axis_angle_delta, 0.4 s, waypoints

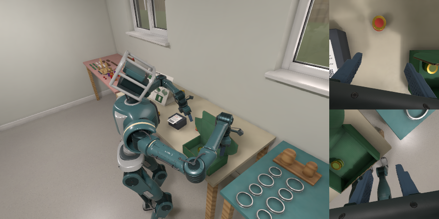R 457 -262 1058, -4 0 -100, -8 -100 0, 44. L 399 182 981, 29 1 -96, 21 -98 5, 80. Base. Camera 103 -945 1829, 9 83 -55, 98 -16 -8

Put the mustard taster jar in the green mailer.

right position: 0.0 0.0 0.0
left position: 4.0 7.6 4.2; rotation: 0.54 -0.84 0.04 8.7
base: 0.0 0.0 0.0
